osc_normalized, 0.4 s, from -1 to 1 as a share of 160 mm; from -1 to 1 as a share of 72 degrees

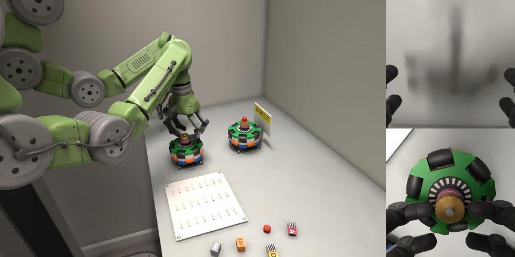R 395 127 87, 0 0 -100, -73 69 0, 31, tips 19 -23 130, 18 24 131, -18 23 130, -18 -23 130. L 396 337 75, 0 0 -100, -100 0 0, 113, tips 18 65 147, 18 -65 147, -18 -65 147, -18 65 146. Base. Camera 293 -544 513, 15 85 -51, 97 -24 -10

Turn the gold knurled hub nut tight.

[-0.085, 0.018, -0.001, -0.003, 0.001, 0.676, 0.51, 0.000, 0.000, 0.000, 0.000, 0.000, 0.000, 0.000, 0.000, 0.000, 0.000, 0.000, 0.000, 0.000, 0.000, 0.000, 0.000, 0.000, 0.000, -0.81, 0.000, 0.000, 0.000, 0.000, 0.000, 0.000, 0.000, 0.000, 0.000, 0.000, 0.000, 0.000, 0.000, 0.000, 0.000]
